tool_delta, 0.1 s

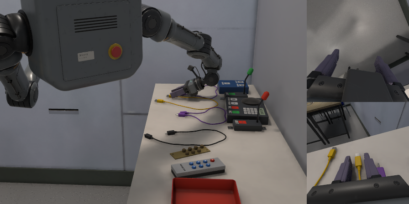R 96 614 1778, -89 43 18, 20 0 98, 33. L -482 516 1584, 0 100 0, 81 0 59, 94. Base. Camera 1416, 0 35 94, 100 1 0

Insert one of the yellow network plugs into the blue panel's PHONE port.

R500500500500500500475 B500500500
